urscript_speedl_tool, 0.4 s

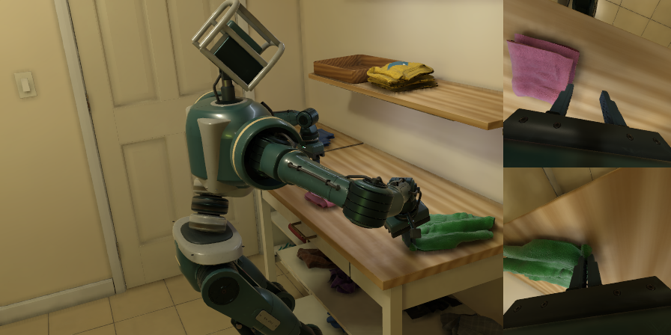R 370 714 1290, 21 91 37, -94 29 -19, 4. L 157 676 1774, 2 100 -3, -44 4 90, 49. Base. Camera 1524, -3 33 94, 100 9 0

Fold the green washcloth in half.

speedl(in_tool([-0.006, 0.085, -0.026, -0.10, -0.05, -0.04]), a=5) # right
rq_move(255) # right
speedl(in_tool([0.000, 0.000, 0.000, 0.00, 0.00, 0.00]), a=5) # left
rq_move(140) # left
set_base([0.000, 0.000, 0.000])
